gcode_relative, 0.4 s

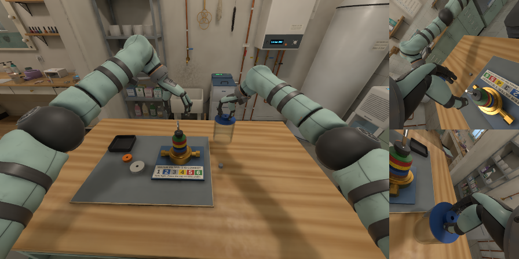R 699 -117 162, 0 0 -100, 71 71 0, 26, tips 12 20 104, 18 58 105, 3 59 105. L 600 72 240, 1 0 -100, 16 99 0, 48, tips 13 -9 104, 18 -70 105, 3 -70 105. Base. Head 1 28. Camera 159 -1 487, 81 2 -59, 2 -100 -1

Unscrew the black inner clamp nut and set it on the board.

T1 G91 G1 X1.5 Y-2.3 Z-12.6 A0.0 B0.0 C0.0 S11.4
T2 G91 G1 X0.3 Y-3.7 Z-10.9 A-0.1 B0.3 C-1.9 S48.8
